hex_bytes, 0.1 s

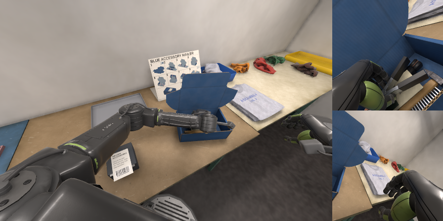R 417 335 220, 13 91 39, 28 -41 87, 29, tips 15 25 124, 21 69 125, 4 69 125, -12 69 121, -27 71 109. L 195 527 407, 2 98 18, -16 18 -97, 17, tips 16 -31 124, 21 -67 125, 4 -59 125, -13 -59 121, -27 -60 109. Base. Head 18 46. Camera 585, 0 72 69, 100 0 0

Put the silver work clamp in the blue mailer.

800800800800800800B0A8008008008008008008008008008008008008008008007FE807807800800800FB5800800800800800800800800800800800800800800800800800800800800
